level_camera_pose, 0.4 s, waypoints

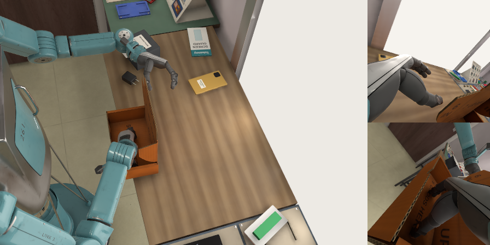R -103 1069 553, 25 97 7, -19 -2 98, 96, tips 13 -11 123, 20 101 126, 4 101 125. L -16 958 751, 19 26 -95, -98 0 -19, 64, tips 15 -7 125, 21 -86 125, 4 -87 125. Base. Camera 1883, 5 84 53, 100 -6 0
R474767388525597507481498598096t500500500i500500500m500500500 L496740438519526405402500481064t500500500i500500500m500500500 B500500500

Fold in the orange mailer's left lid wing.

R474770388524597506481499598082t502508502i501497501m500498500
